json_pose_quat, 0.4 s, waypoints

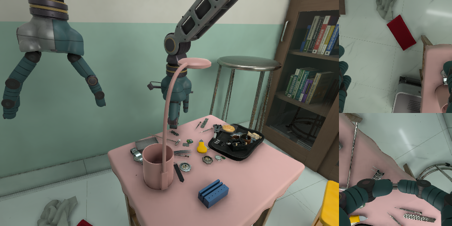R 860 -128 29, 4 -2 -100, 85 -52 5, 8, tips 0 -20 208, 37 136 227, 0 16 211, -37 137 226. L 813 289 220, -2 14 -99, 15 -98 -14, 202, tips 0 119 232, 37 -117 235, 0 -117 234, -37 -117 235. Camera 225 159 444, 82 -33 -46, -37 -93 1
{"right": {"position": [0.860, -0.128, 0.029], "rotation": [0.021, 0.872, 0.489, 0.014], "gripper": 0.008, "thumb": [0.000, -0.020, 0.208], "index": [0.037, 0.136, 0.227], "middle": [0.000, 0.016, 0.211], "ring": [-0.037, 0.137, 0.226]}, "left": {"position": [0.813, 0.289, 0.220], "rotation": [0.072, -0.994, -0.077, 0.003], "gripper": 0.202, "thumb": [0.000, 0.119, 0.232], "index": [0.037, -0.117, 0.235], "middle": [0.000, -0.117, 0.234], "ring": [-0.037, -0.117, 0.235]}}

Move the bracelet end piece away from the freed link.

{"right": {"position": [0.860, -0.129, 0.004], "rotation": [0.021, 0.870, 0.493, 0.014], "gripper": 0.000, "thumb": [0.000, -0.017, 0.206], "middle": [0.000, 0.012, 0.209], "ring": [-0.037, 0.137, 0.227]}, "left": {"rotation": [0.073, -0.994, -0.077, 0.003], "index": [0.037, -0.117, 0.234], "ring": [-0.037, -0.116, 0.234]}}
